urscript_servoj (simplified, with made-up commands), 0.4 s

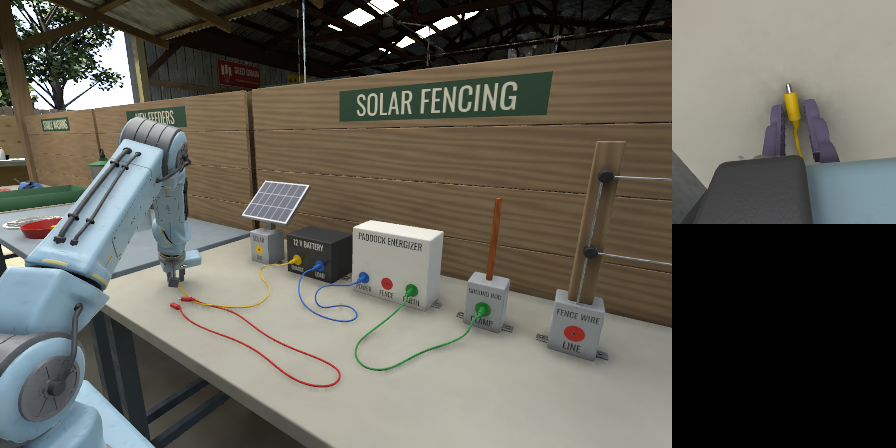R joints -27 48 23 96 -15 20 -30, 491 449 15, 12 42 -90, 96 -28 0, 21. Torso joints 499. Base. Camera 12 -487 427, 79 55 -25, 57 -82 0
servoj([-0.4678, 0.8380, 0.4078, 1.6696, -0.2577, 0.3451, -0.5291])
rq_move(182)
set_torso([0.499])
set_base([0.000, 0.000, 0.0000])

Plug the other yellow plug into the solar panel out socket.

servoj([-0.4667, 0.8394, 0.4095, 1.6702, -0.2572, 0.3483, -0.5300])
rq_move(255)
